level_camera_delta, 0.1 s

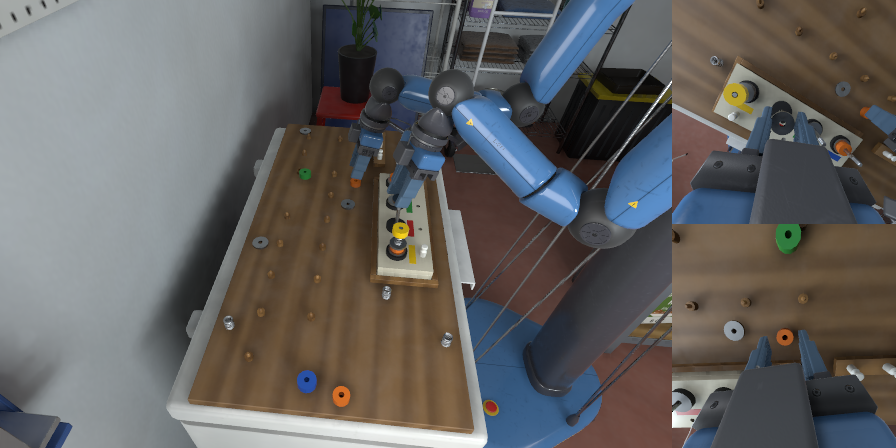R 67 585 827, -24 97 -1, -3 0 100, 41. L 142 509 628, -28 96 -8, -27 0 96, 34. Base. Camera 654, 2 69 73, 100 -2 0

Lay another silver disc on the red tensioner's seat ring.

L499503500500500500494
